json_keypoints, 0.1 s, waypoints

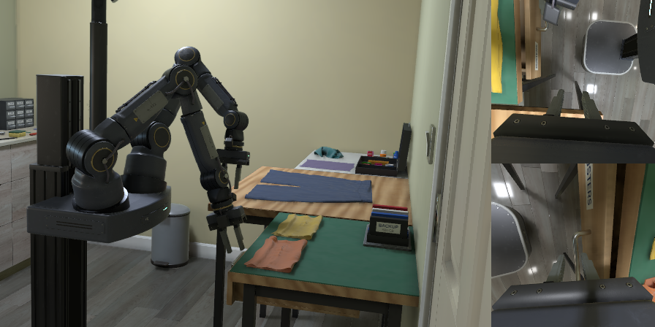R 423 35 748, 34 0 -94, 94 0 34, 31. L 336 260 895, 0 -18 -98, -100 2 0, 34. Base. Camera 869 -1671 1305, -24 96 -16, 97 25 5
{"right": {"points": [382.5, 34.6, 860.5, 398.9, 34.8, 738.9, 447.2, 34.7, 756.3]}, "left": {"points": [336.0, 281.2, 1013.0, 308.4, 260.5, 894.9, 362.7, 259.6, 894.9]}, "base": [0.0, 0.0, 0.000]}

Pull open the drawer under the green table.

{"right": {"points": [393.6, 33.7, 834.9, 410.2, 34.2, 713.3, 458.5, 34.0, 730.7]}, "left": {"points": [336.5, 281.4, 1012.8, 308.9, 260.7, 894.7, 363.2, 259.8, 894.6]}}
